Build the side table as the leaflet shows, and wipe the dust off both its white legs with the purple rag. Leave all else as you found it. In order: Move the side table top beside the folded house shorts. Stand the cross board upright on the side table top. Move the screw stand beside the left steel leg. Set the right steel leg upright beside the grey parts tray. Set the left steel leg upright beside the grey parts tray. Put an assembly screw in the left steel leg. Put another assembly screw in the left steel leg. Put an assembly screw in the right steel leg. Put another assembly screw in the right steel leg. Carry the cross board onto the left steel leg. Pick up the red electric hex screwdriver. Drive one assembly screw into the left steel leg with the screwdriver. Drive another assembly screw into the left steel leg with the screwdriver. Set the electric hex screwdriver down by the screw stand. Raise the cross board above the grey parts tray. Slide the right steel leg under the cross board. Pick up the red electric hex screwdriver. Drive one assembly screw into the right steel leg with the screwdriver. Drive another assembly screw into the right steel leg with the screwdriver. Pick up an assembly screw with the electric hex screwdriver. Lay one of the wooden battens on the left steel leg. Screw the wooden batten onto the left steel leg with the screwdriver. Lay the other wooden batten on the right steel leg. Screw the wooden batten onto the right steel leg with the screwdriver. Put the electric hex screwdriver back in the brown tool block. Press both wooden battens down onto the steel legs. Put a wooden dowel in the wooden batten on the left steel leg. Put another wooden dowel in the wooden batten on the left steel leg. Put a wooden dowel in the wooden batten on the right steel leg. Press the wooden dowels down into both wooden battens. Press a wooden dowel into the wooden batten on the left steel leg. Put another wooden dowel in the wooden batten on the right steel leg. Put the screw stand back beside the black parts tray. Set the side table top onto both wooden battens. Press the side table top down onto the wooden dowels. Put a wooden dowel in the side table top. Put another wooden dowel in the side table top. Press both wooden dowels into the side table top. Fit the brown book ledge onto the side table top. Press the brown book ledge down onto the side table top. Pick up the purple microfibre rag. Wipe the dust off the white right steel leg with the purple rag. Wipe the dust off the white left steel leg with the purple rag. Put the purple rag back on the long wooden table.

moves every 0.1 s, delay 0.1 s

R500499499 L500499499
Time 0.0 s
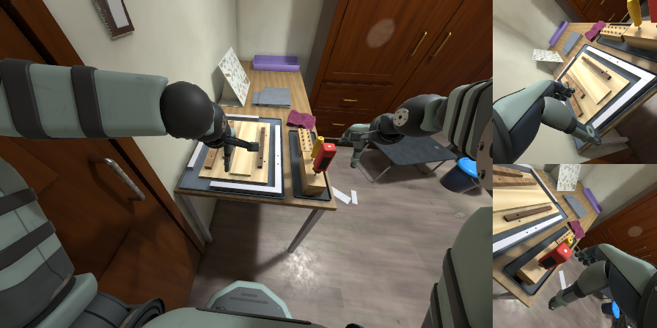C548 R574584337500600499510501600081t513490603i518589604m503590605r489590602e538510260 L489585335499600500491500400081t513510603i518411604m503411605r489410602e431516280 E506548

R500497499 L500497499
R500492499e501493501 L500492499e501493501
R500485499e501485502 L500485499e501485502
R500479499e500480502 L500479498e500480501
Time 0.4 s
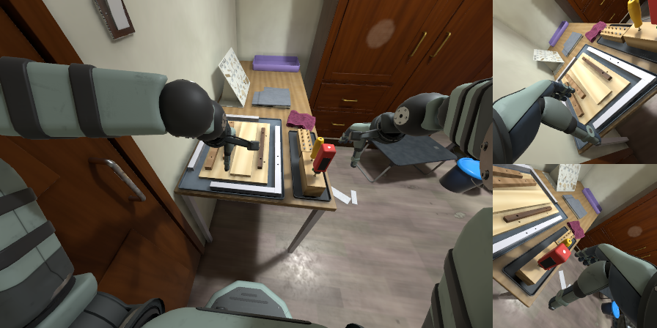C548 R574583337500600499510501600081t513490603i518589604m503590605r489590602e538510259 L489585335499600500491500400081t513510603i518411604m503411605r489410602e431516280 E506548

R500474498e500479500 L500475498e500479499
R500474499e501479499 L500475499e500479499
R500478499e501480501 L500478499e501480501
R500479499e501480502 L500478499e500480501
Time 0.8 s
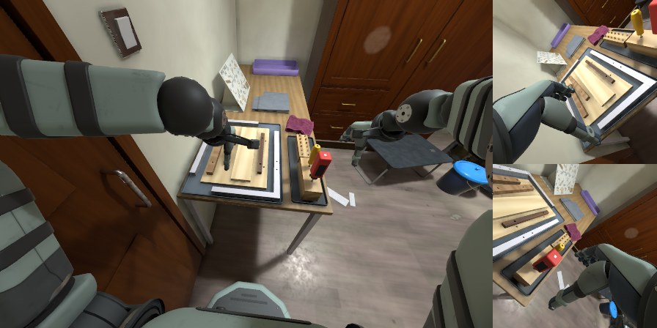C548 R574582337500600499510501600081t513490603i518589604m503590605r489590602e538509259 L489583335499600500491500400081t513510603i518411604m503411605r489410602e431515280 E506548

R500479499e500480502 L500479499e500480501
R500480499e500480502 L500480499e500480501
R500480498e501480502 L500480499e501480501
R500479498e501480501 L500479499e501480501
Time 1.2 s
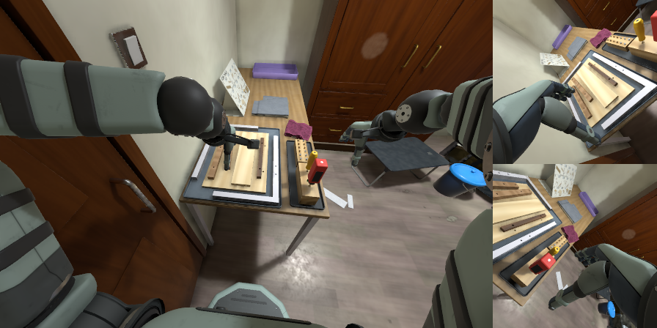C548 R574582337500600499510501600081t513490603i518589604m503590605r489590602e538511259 L489584335499600500491500400081t513510603i518411604m503411605r489410602e431517279 E506548

R500479499e501480501 L500479499e500481501
R500481499e501481502 L500481499e500481502
R500486499e500482505 L500486499e501482504
Re500490505 Le501490504
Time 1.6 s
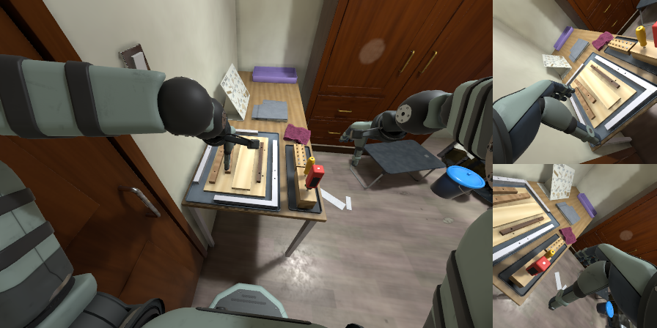C548 R574583337500600499510501600081t513490603i518589604m503590605r489590602e538510259 L489584335499600500491500400081t513510603i518411604m503411605r489410602e431516280 E506548

hold
hold
R500498499
hold
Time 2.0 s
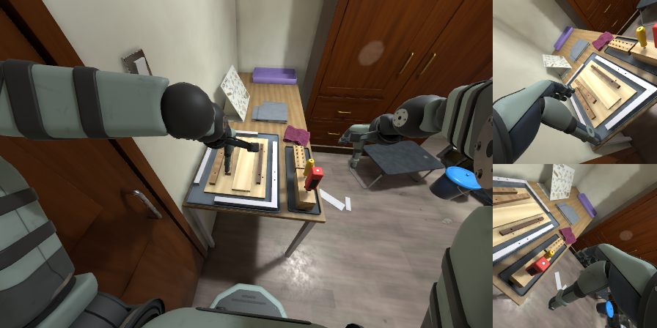C548 R574584337500600499510501600081t513490603i518589604m503590605r489590602e538510259 L489585335499600499491499400081t513510603i518411604m503411605r489410602e431516280 E506548

hold
Re506497498
Re512495494
Re513495493 L500499499
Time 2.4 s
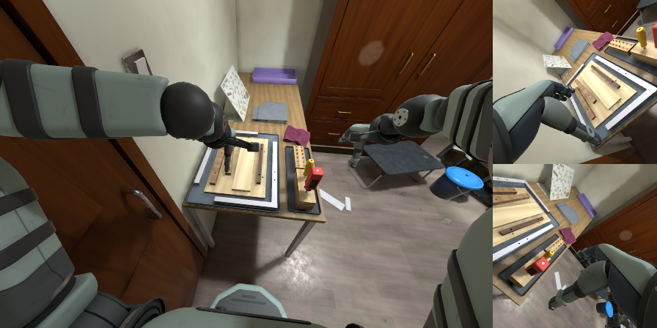C548 R574584337500600499510501600081t513490603i518589604m503590605r489590602e539509259 L489585335499600500491500400081t513510603i518411604m503411605r489410602e431516280 E506548

R500499498
hold
hold
hold
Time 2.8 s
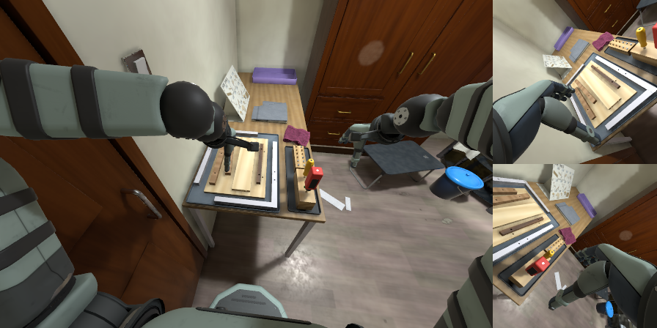C548 R574584337500600499510501600081t513490603i518589604m503590605r489590602e542508257 L489585335499600500491500400081t513510603i518411604m503411605r489410602e431516280 E506548

hold
B500497503
B499493506
B499488510
